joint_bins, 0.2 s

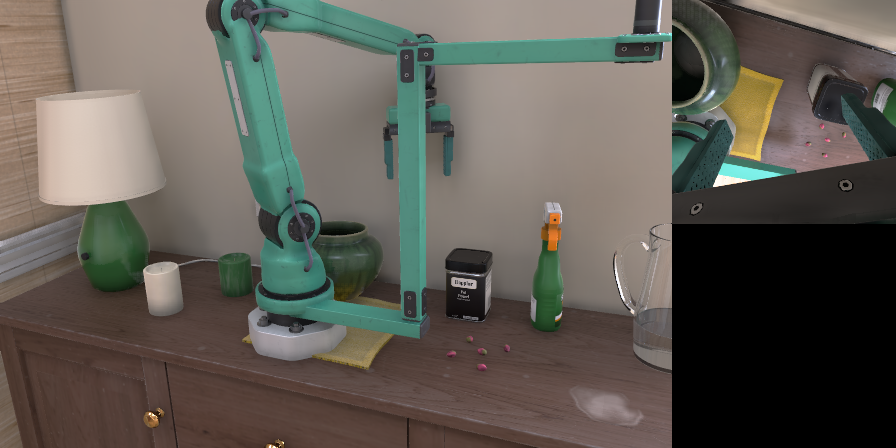R joints 35 -16 122 73 -63, 223 -156 1066, 0 0 -100, 47 -88 1, 96. Camera -885 -524 1332, 86 42 -30, 43 -90 -5

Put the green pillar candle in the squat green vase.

95 114 141 130 147 223
